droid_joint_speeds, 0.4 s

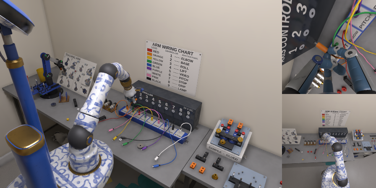R joints -13 48 12 81 -28 35 -140, 663 194 934, 35 1 -93, -93 0 -35, 14, tips 0 28 102, 8 0 142, -9 0 142. Torso joints 575. Base. Camera -372 -681 1841, 67 52 -53, 62 -79 1

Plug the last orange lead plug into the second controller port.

[0.02, 0.23, 0.02, -0.30, -0.04, 0.04, -0.14, 0.90, 0.000, 0.000, 0.000, 0.000, 0.000, 0.000, 0.000, 0.000, 0.000, 0.000, 0.000, 0.000, 0.000]
